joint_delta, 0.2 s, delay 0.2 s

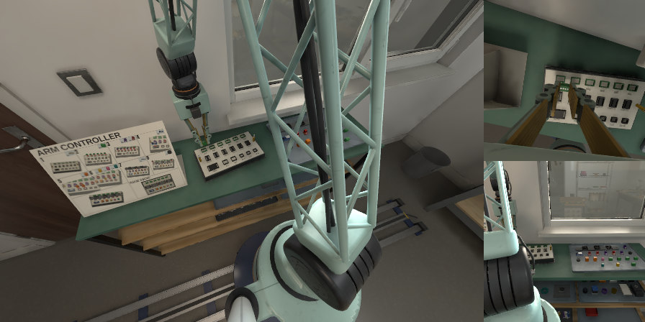R joints -20 27 124 -2 31 14, 593 197 941, -2 -3 -100, 14 -99 3, 21. Torso joints 76. Base. Camera 49 188 1495, 55 -18 -82, -31 -95 0

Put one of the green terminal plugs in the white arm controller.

R499528511523448481490 B500500500
